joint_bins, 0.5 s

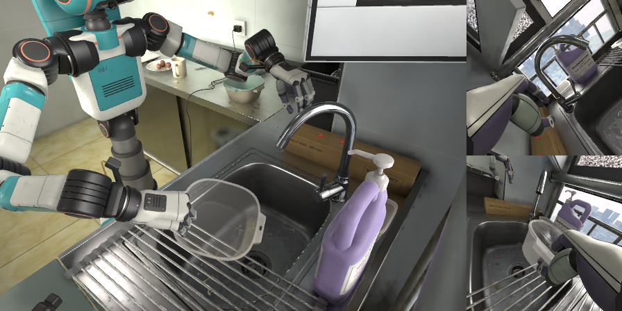R joints 53 44 -34 84 91 -67 -17, 605 -190 125, -8 38 -92, 75 63 20, 0, tips 15 40 121, 21 53 120, 5 49 122, -12 46 119, -27 50 106. L joints 47 47 -25 113 40 -70 28, 617 237 218, 37 -7 -93, -91 16 -38, 27, tips 15 -27 122, 21 -69 123, 4 -69 123, -13 -69 120, -28 -71 108. Torso joints 359. Camera 983 -441 615, -54 60 -60, 76 65 -3

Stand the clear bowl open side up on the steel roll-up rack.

94 150 146 122 140 161 46 0 128 128 128 128 128 128 128 128 128 128 128 128 129 127 127 128 128 128 128 128 128 128 75 128 128 128 128 128 128 128 128 128 128 128 128 128 128 128 128
